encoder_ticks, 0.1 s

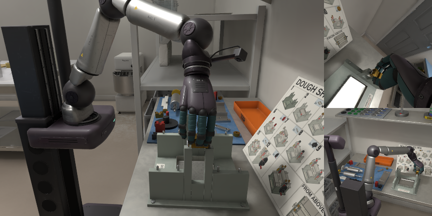R joints 6 29 -35 81 -10 56 54, 494 -337 186, -5 10 -99, 8 -99 -10, 21, tips 16 30 124, 21 66 125, 4 65 125, -12 63 121, -28 64 109. Torso joints 574. Base. Camera 450 -843 439, -9 94 -34, 100 8 -2
2119,2378,1646,2973,1933,2680,2657,21,16,30,124,21,66,125,4,65,125,-12,63,121,-28,64,109,574,0,0,2048

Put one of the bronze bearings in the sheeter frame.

2121,2379,1648,2982,1933,2668,2654,6,16,41,120,20,59,123,4,64,124,-12,61,121,-28,63,109,574,0,0,2048
